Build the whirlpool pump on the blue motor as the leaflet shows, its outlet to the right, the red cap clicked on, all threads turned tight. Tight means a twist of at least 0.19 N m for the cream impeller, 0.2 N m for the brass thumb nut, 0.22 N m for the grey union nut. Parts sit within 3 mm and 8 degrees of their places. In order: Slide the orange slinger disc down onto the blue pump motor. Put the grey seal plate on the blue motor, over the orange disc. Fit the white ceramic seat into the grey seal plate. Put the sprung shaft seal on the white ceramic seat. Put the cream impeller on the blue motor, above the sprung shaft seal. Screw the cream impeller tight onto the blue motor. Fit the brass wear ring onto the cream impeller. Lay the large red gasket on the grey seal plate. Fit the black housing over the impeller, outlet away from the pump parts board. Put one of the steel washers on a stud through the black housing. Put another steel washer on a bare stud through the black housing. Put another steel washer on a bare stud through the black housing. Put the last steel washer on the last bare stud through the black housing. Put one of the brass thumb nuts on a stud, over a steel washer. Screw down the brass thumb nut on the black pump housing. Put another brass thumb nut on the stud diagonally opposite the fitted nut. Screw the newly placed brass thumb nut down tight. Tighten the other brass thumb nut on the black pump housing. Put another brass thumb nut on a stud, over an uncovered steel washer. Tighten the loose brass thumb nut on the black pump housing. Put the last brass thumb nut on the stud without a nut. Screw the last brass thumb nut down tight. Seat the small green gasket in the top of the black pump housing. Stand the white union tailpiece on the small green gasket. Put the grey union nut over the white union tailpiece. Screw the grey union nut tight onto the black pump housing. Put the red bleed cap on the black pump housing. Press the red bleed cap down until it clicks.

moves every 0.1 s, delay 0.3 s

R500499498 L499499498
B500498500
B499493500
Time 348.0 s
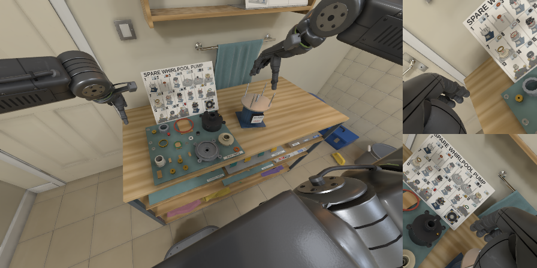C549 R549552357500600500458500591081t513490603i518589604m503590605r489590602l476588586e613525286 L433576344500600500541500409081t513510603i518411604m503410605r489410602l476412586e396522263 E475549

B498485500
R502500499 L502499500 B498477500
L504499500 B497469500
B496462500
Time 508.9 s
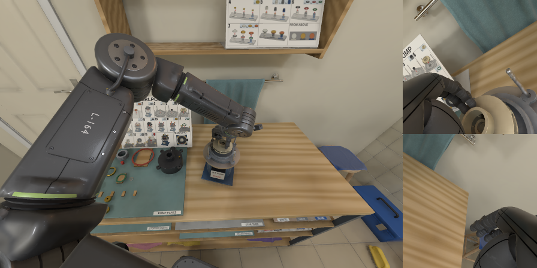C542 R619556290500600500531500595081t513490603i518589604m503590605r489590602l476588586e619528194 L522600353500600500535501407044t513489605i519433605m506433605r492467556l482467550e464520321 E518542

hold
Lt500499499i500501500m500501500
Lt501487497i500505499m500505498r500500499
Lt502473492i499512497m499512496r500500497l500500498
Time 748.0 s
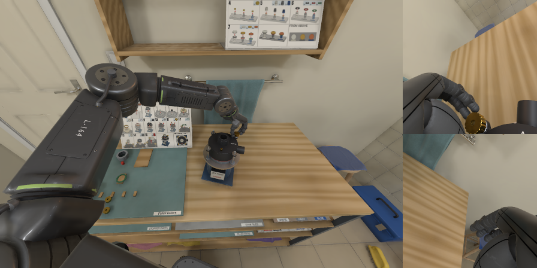C542 R619557290500600500531500595081t513490603i518589604m503590605r489590602l476588586e620531195 L538596361498600499418498443026t513480604i520441606m506442605r492466555l482467549e451531326 E518542

L499498501502424500500e561506488
L499498499502425501500e569502480
L499498497502442501500t500499500
L500497497502463501500
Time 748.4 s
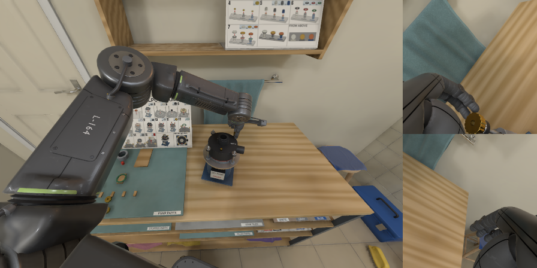C542 R619557290500600500531500595081t513490603i518589604m503590605r489590602l476588586e620531195 L538596362500600498482498402026t513480604i520441606m506441605r492466555l482467550e463525324 E518542

hold
hold
hold
hold
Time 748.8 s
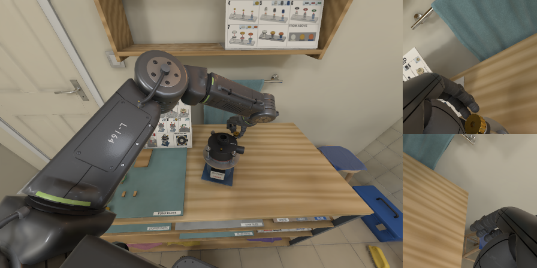C542 R619557290500600500531500595081t513490603i518589604m503590605r489590602l476588586e619531195 L538596362501600499546499411026t512480604i520441606m506441605r492466555l482467550e479526319 E518542

Lt500499500i500503499m500501500
Lt500495500i500506499m500504500
Li500506500
L498500499m500504500
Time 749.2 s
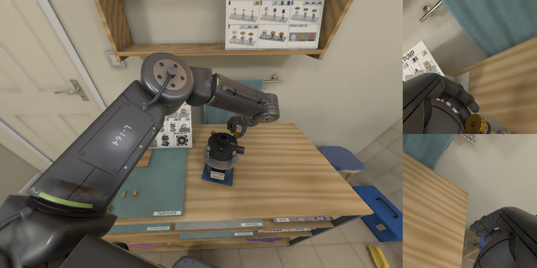C542 R619557290500600500531500595081t513490603i518589604m503590605r489590602l476588586e620531195 L538596362500600500551500414026t513480604i520441606m506441605r492466555l482467550e481526318 E518542

Lt500493498i499501499m500502499
Lt502481494i498507497m499507497r500500498l501500499
L498500499500501500500t503471487i498512495m499512494l501500498
L498500500500510500500t503470486i498514495m499513494r500500497e495496500
